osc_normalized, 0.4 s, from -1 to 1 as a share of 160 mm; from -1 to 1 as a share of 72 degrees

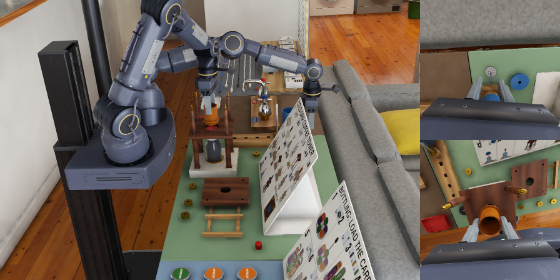R 310 91 239, 0 0 -100, -14 -99 0, 47. L 684 253 85, -1 0 -100, -14 -99 0, 35. Base. Camera 474 -1479 933, -10 88 -46, 99 7 -7

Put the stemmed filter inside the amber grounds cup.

[0.002, -0.008, -0.035, 0.000, 0.000, 0.000, 0.33, -0.008, -0.006, -0.044, 0.000, 0.000, 0.000, 0.36, 0.000, 0.000, 0.000]
